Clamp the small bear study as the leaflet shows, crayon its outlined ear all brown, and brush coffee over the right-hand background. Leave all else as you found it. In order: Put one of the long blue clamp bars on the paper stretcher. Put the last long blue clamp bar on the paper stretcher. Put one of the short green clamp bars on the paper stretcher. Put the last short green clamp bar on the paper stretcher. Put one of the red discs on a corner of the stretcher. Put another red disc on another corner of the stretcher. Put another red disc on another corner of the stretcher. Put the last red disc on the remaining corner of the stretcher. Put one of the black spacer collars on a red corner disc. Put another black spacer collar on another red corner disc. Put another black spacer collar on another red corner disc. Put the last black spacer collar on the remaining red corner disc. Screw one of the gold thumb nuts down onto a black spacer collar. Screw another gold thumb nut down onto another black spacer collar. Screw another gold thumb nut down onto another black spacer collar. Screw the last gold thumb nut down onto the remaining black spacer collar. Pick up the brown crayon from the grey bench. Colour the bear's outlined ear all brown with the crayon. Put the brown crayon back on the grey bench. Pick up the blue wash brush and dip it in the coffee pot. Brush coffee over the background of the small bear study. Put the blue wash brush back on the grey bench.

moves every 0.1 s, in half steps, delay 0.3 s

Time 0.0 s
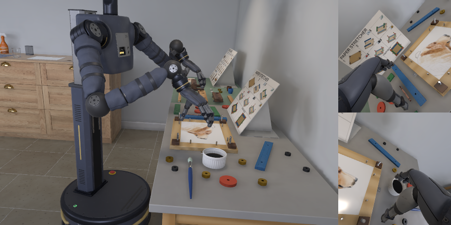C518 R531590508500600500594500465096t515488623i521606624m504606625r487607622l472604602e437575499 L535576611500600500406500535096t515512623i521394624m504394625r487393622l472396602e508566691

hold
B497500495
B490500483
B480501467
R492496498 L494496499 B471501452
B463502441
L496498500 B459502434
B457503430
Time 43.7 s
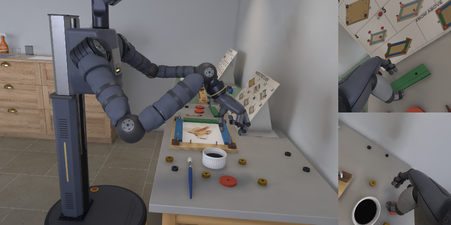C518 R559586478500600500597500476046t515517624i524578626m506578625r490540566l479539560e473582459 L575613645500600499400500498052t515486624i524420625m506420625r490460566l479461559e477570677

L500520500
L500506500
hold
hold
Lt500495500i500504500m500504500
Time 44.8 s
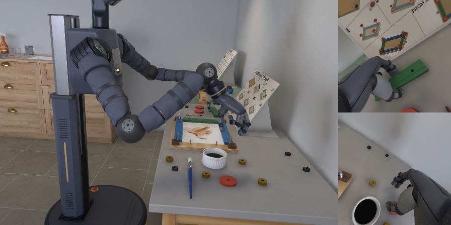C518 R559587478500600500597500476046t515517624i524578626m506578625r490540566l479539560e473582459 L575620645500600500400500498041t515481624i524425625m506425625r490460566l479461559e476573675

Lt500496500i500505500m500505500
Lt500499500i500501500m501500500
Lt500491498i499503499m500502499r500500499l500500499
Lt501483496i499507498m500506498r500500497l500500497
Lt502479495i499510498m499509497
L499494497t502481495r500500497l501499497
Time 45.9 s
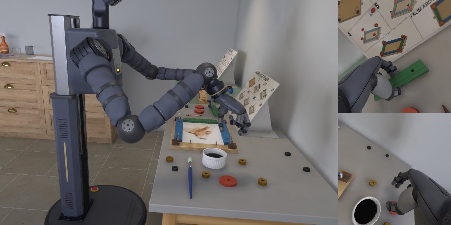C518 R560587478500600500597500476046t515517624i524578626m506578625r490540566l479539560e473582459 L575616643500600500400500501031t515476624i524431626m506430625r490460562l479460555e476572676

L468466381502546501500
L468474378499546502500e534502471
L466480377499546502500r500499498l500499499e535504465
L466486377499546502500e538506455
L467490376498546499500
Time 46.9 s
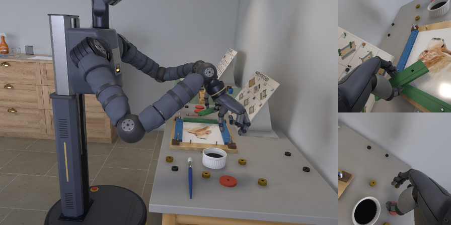C518 R559587478500600500597500476046t515517624i524578626m506578625r490540566l479539560e473582459 L559600581500600500431500572031t515476624i524431626m507431625r490458557l478459551e492572660

L466506377498546499500
L466510377498546499500
L468514378500546500500
L468520378500546500500
L470528387498542499500
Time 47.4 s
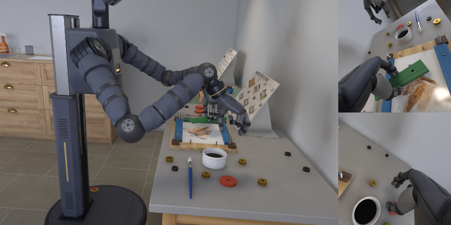C518 R559587478500600500597500476046t515517624i524578626m506578625r490540566l479539560e473582459 L550601548500600500468500595031t515477624i524431626m507431625r489457556l478458551e503573638

L477538414498532499500
L485544447500520500500
L493530477
L499510495498502499500
Lt503480494
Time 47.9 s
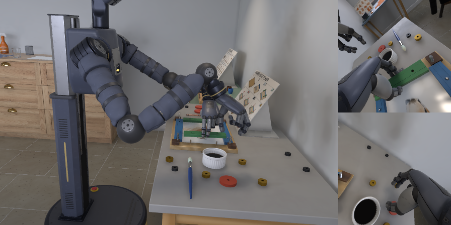C518 R559587477500600500597500476046t515517624i524578626m506578625r490540566l479539560e473582459 L543609519500600501504499600031t515476624i524431626m507431625r489457556l478458551e507572611

hold
L499498502499500502500
L501500503496498502500
L501500505493498503500
L500500504493498503500
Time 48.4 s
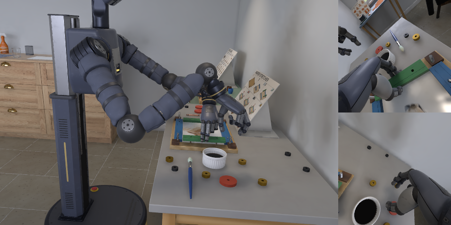C518 R559587478500600500597500476046t515517624i524578626m506578625r490540566l479539560e473582459 L542611518500600500507500600031t516477624i524431626m507431625r489457556l478458551e506573608

L499504502
L500510500
L500516500
L500518500
L500518500
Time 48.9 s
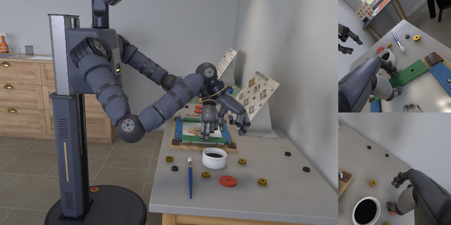C518 R559587478500600500597500476046t515517624i524578626m506578625r490540566l479539560e473582459 L542612518498600496505504600031t516477624i524431626m507431625r489457556l478458551e505574610

hold
hold
hold
L500500500t501490498i500505499m499505498
Lt500499500i500501500m500501500
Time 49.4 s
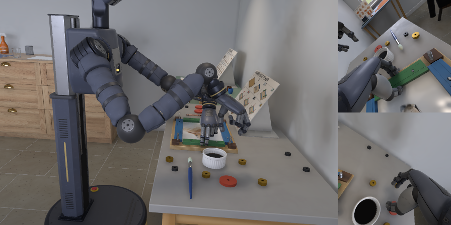C518 R559587478500600500597500476046t515517624i524578626m506578625r490540566l479539560e473582459 L542616518498600496505504600031t516477624i524431625m507431625r489457556l478458551e504576609

Lt500501500i500498500m500498500
Lt500502500i500497500m500497500
Lt500503500i500496500m500496500
Lt500508500i500492500m500493500r500501502l500501501
Li500492500m500492500r501503503l501503503
Lr500502506l500501504
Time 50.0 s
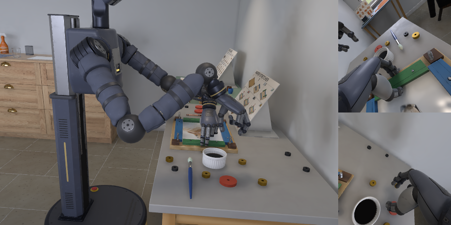C518 R559587478500600500597500476046t515517624i524578626m506578625r490540566l479539560e473582459 L542616518498600496505504600036t515479624i524428626m506428625r489457556l478458551e504576609

Lr500501504l501501506
Rt500499500 Lt500498500i500501500m500501500r500500507l501501505
R498512485500492500500t500490500i500509500m500509500 Lt500495500i500502500l501501504
R493532461500480500500t500488500i500512500m500512500 L500504500t500489499i499505499m500504499r500499502l500500501
R487552439500470500500 L498504499t500496500i500502500m500502500r500500501l500500501
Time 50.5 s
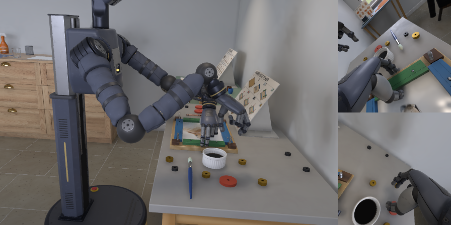C518 R559587478500600500597500476046t515517624i524578626m506578625r490540566l479539560e473582459 L542616518498600496505504600052t515487624i524420626m507420625r490460562l478460556e504576609

R487562425500464500500 L498500499t500502500
R486570422500462500500m500501500 L498490499r500500501
R487574427501464498500 L500482500
R490570443501470498500 L502470527500494500500
R493560461500480500500 L503458565500486500500
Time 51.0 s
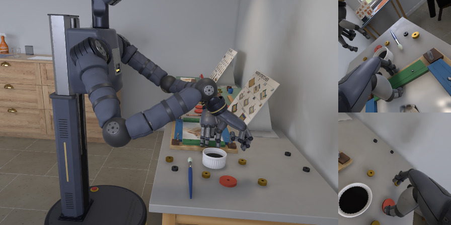C518 R557598464499600500600501500069t515505624i524589626m506589625r490540566l479539560e463582452 L542616518498600496505504600043t515481624i524423626m506423625r490460566l479461559e504576609

R495538481498490499500 L504456598500478500500e502500599
R499514495 L506462615502472501500
L506468620502470501500
L504470621502470501500
L506472622502470501500
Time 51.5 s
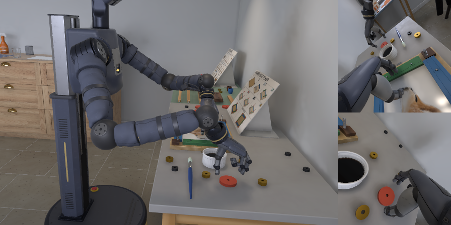C518 R555613452500600500598500520070t515504624i524589626m506589625r490540566l479539560e455583447 L543607533499600496493504600046t515483624i524423626m506423625r490460566l479461559e505575622

L506474622502470501500
L506474622503470502500
L506474622503470502500
L506474622502472501500
L506476622502472501500
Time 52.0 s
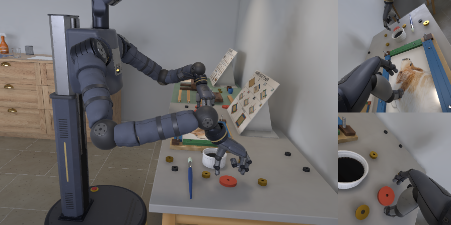C518 R555613452500600500598500519070t515504624i524589626m506589625r490540566l479539560e455583447 L544599566500600497465503594046t515483624i524423626m506423625r490460566l479461559e497575651

L506476622502470501500
L506478622502470501500
L504478621502470501500
L504478621502470501500
L505480608502474501500
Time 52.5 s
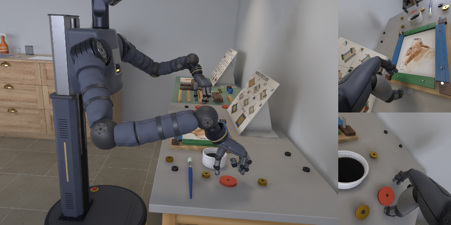C518 R555613452500600500598500519070t515504624i524589626m506589625r490540566l479539560e455583447 L546592599500600498440501580046t515483624i524423626m506423625r490460566l479461559e482568674

L504484586502478501500
L503490553503486499500
L503496523
hold
hold
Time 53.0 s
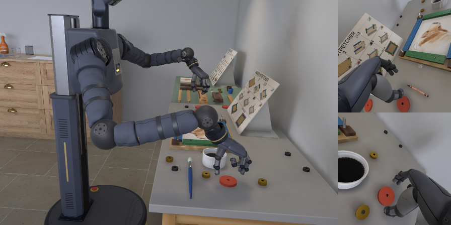C518 R555613452500600500598500519070t515504624i524589626m506589625r490540566l479539560e455583447 L547587627500600499423500563046t515483624i524423626m506423625r490460566l479461559e467557689

R500502500
R499516502
R497532501
R500538500
R500532500
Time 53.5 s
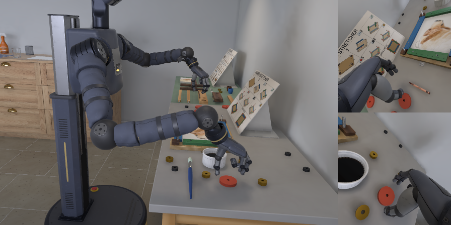C518 R555614452500600500598500519070t515504624i524589626m506589625r490540566l479539560e455583447 L547587629500600500422500563046t515483624i524423626m506423625r490460566l479461559e466555690

R500520500
hold
hold
Rt500505500i500497500m500496500
Rt500506500i500496500m500495500
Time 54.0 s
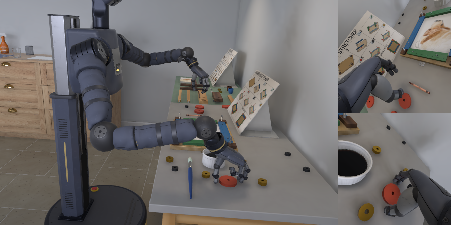C518 R555621452500600500598500519070t515504624i524589626m507589625r490540566l479539560e454585449 L547587629500600500422500563046t515483624i524423626m506423625r490460566l479461559e466555690

Rt500506500i500496500m500495500
Rt500505500i500496500m500495500
Rt500505500i500496500m500495500
Ri500496500m500495500
Rt500504500i500495500m500495500
Rt500499500i500495500m500501500
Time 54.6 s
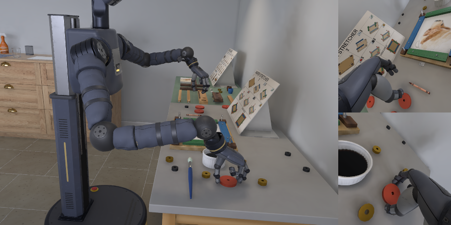C518 R555621452500600500598500519058t515511624i524585626m506584625r490540566l479539560e454585449 L547587629500600500422500563046t515483624i524423626m506423625r490460566l479461559e466555690

Ri500499500m500501500
Rt500506500i500499500m500497500r500500499l500500499
Rt501513499i500496499m500494499r500500497l500500497
Rt501517498i499494499m500492498l501500497
R499496502t501515498i499493499r500500497
R502470513502498501500t501515498i499492499m500492498r500500497l501501498
R508442530502496501500l501500498
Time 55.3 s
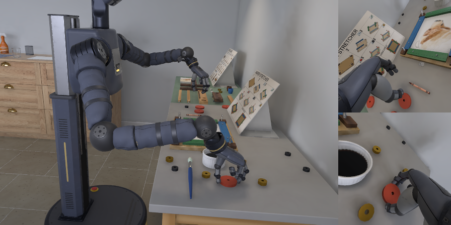C518 R555621452500600500598500519052t515513624i524580626m506580625r490540565l479539558e454585449 L547587629500600500422500563046t515483624i524423626m506423625r490460566l479461559e466555690

R515430558500492500500t500515498r500500497l500500498
R521434582500490500500r500500497l500500498
R523444598500488500500
R525454603500488500500r500501497l500501498
R525460606500488500500
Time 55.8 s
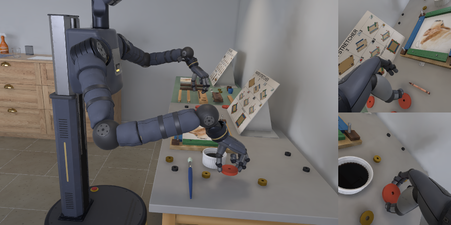C518 R557611459500600500597500523051t515514624i524580625m507580625r490540561l479539555e457583449 L547587629500600500422500563046t515483624i524423626m506423625r490460566l479461559e466555690

R524466608502488501500
R525474610502486501500r499501499l500501499
R528482610500486500500
R526494609501486498500
R523508602501488498500r500501499l500501499
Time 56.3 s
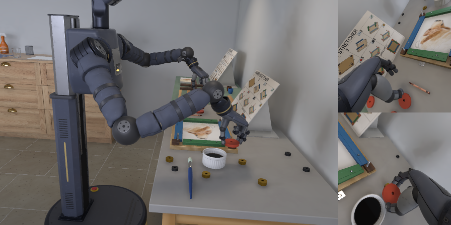C518 R563599487500600500594500533051t515514624i524580625m507580625r490541557l479540552e471583458 L547587629500600500422500563046t515483624i524423626m506423625r490460566l479461559e466555690

R516526575500492500500
R511536544500496500500
R504528516
R500512504
hold
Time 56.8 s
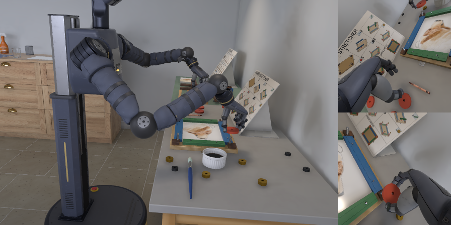C518 R569599514500600500590500544051t515514624i524580625m507580625r490542556l478542551e482583472 L547587629500600500422500563046t515483624i524423626m506423625r490460566l479461559e466555690

hold
R498502499
R498506499
R498512499
R500516500
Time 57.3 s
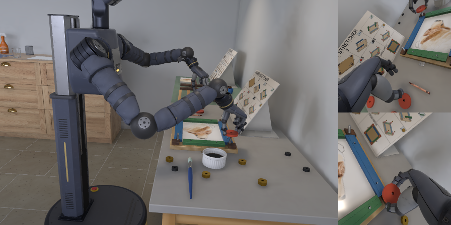C518 R570603516500600500590500544051t515514624i524580625m507580625r490542556l478542551e482584473 L547587629500600500422500563046t515483624i524423626m506423625r490460566l479461559e466555690

R500512500
hold
hold
hold
R500512500t500508500i500497500m500496500
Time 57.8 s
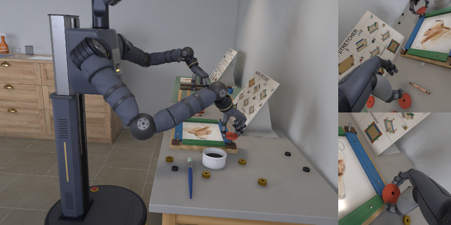C518 R570606516500600500590500544051t515514624i524580625m507580625r490542556l478542551e481585473 L547587629500600500422500563046t515483624i524423626m506423625r490460566l479461559e466555690

R500526500498498499500t499500500i500499500m500499500
R500532500t500499500i500502500m500501500
R500526500t500498500i500503500m500503500
R498516499t500497500i500504500m500504500
Rt500492500i500507500m500508500r500499502l500499501
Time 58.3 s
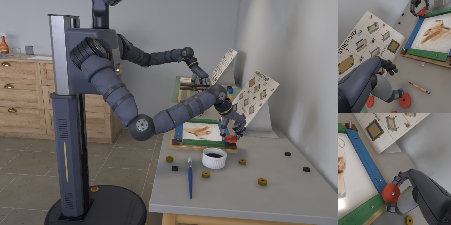C518 R570609516500600500589500545052t515513625i524580625m507580625r490542556l478542551e480586474 L547587629500600500422500563046t515483624i524423626m506423625r490460566l479461559e466555690

Ri500506500r500497503l501497503
Rr500498506l500499504
R500496500t501500500i500501500m500501500r500499504l500499503 L504502505500498500500t500504500i500496500m500496500
R500488500t500501500m500499500r500500503l501499506 L529510526499486502500t500512500i500488500m500488500
R499474495t500501500r500500502 L558522551499472502500
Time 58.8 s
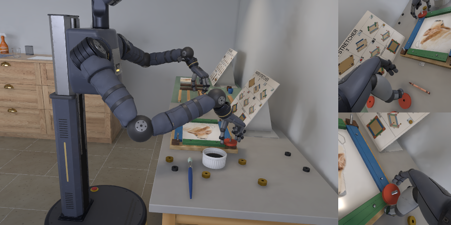C518 R570613516500600500589500545068t515505625i524588625m507589625r490540558l478540553e479587474 L547587629500600500422500563046t515483624i524423626m506423625r490460566l479461559e466555690

R492452470r500500502 L580532569500462500500
R485436440r500500502 L591536578501456498500t500503500
R476432411r500500502 L595536582501454498500
R471438397502500501500r500500502 L594538584501454498500
R469444391 L594540584501454498500e550512462
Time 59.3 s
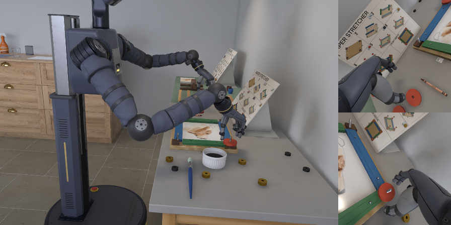C518 R569605512500600499589500545068t515505624i524589625m507588625r490540563l479539559e480586472 L560592641499600500410500544069t515495624i524411626m507411625r490460566l479461559e469558688

R472448395 L595544582501456498500
R474458410500500500500 L595546582501456498500
R481470430e482486471 L591550578503456499500
R490484462 L573550562503464499500
L551544544502476497500
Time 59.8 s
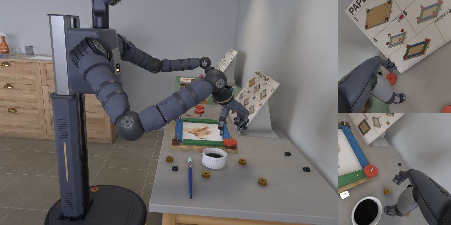C518 R561589484501600500589499545068t515505624i524589625m507588625r490540566l479539559e473578455 L586603663499600499400499504070t515496624i524411626m507411625r490460566l479461559e481562678

L527526525502488497500
L508508510
hold
hold
L500516500
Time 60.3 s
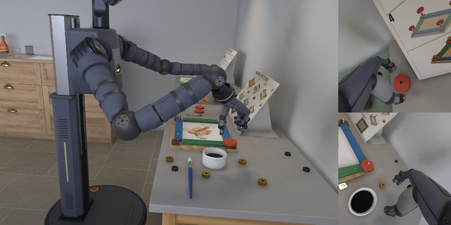C518 R560586478500600500589499545068t515505624i524589625m507588625r490540566l479539559e471576451 L600614676500600499402499481070t515496624i524411626m507411625r490460566l479461559e497561664

R500500500 L500534500502498501500
L500538500
L500532500
L500518500
hold
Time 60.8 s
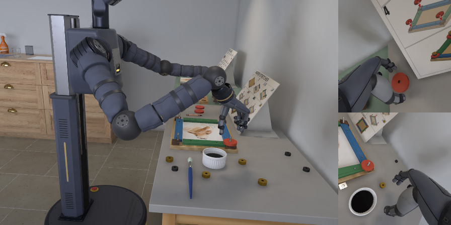C518 R559586478500600500589500545068t515505624i524589625m507588625r490540566l479539559e471576451 L600618676499600500402499480070t515496624i524411626m507411625r490460566l479461559e497562662

hold
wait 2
Lt500494500i500504500m500505500
hold
L500502500500500500500i500504500
Lt500495500i500504500m500505500
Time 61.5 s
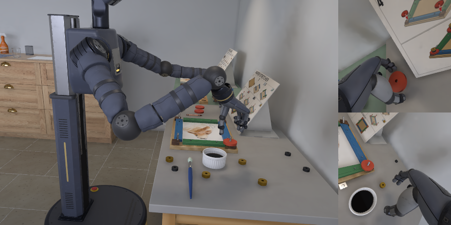C518 R559586477500600500589500545068t515505624i524589625m507588625r490540566l479539559e471576451 L600621676500600500402500480069t515495624i524411626m507411625r490460566l479461559e497563661

Lt500495500i500504500m500505500
Li500504500m500505500
Lt500496500i500505500m500505500
Lt500501500m500499500
Li500505500m500499500
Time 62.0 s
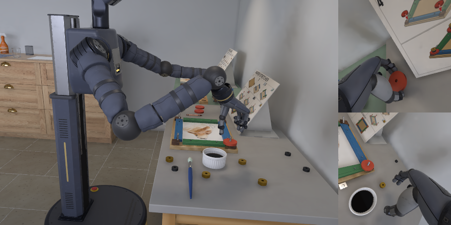C518 R559586477500600500589500545068t515505624i524589625m507588625r490540566l479539559e471576451 L600621676500600500402500480055t515488624i524417626m506418625r490460566l479461559e497564661

Li500505500
Li500501500
Lt500494500i499502500m500503500r500500499
Lt500488499i499504499m500505499r500500497l500500498
Lt501484498i499507499m500507499l501500497
L496484500r500500497
L491450495t501485498i499509499m500508499r500500497l501499497
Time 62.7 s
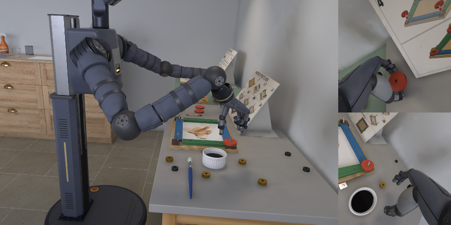C518 R559586477500600500589500545068t515505624i524589625m507588625r490540566l479539559e471576451 L600621676500600500402500480053t515488624i524420626m506419625r490460566l479461559e497564661

L478422478r500500497
L458416454r500500497l500500498
L446430431r500500497l500500498e453496551
L446450412e465500535
L449468398r500499498l500499498
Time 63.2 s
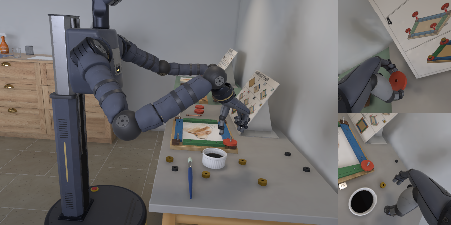C518 R559586478500600500589500545068t515505624i524589625m507588625r490540566l479539559e471576451 L596610672500600501402500480051t515486624i524421625m507420625r490460561l479460555e494563666

L457478388
L465486383
L471492380r500499498l500499499
L476496381
L479498383
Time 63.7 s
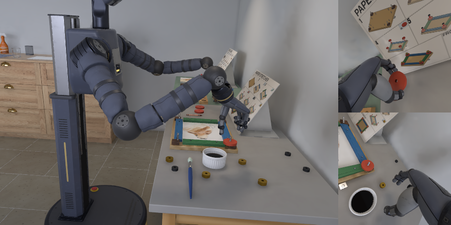C518 R559586478500600500589500545068t515505624i524589625m507588625r490540566l479539559e471576451 L583599647500600501402501480051t515486624i524421625m507420625r490459558l479459552e485565674

L480500381r499498499e533516448
L483502380e535514442
L487506381e535514433
L489510382
L490516399
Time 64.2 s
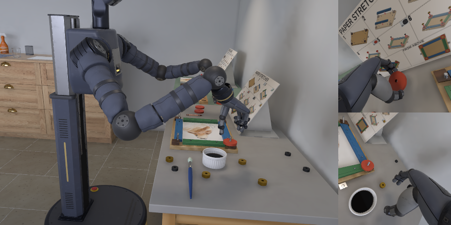C518 R559586477500600500589500545068t515505624i524589625m507588625r490540566l479539559e471576451 L577599615500600500402500480051t515486624i524421625m507420625r490457556l478458551e492570662

L493524426
L496522456
L499512483
hold
hold
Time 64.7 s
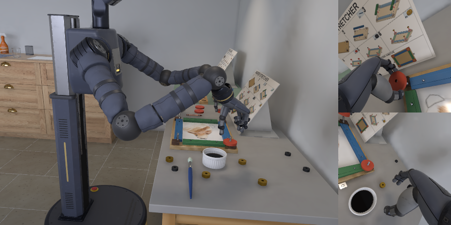C518 R559587477500600500589500545068t515505624i524589625m507588625r490540566l479539559e471576451 L575603589500600501402500480051t515486624i524421625m507420625r490457556l478458551e500574645

hold
L498500499498502499500
L498504499
L498512499
L500516500
